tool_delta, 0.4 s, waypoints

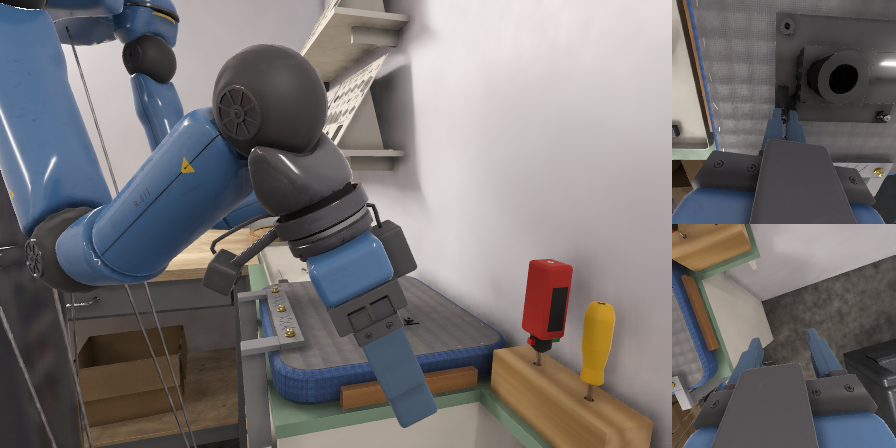R 50 168 276, 42 91 6, 13 0 -99, 64. L -15 268 826, 18 98 2, 13 -1 -99, 10. Base. Camera 368, 0 17 98, 100 -1 0

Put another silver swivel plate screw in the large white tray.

R500500500 L501430482494512515490 B500500500
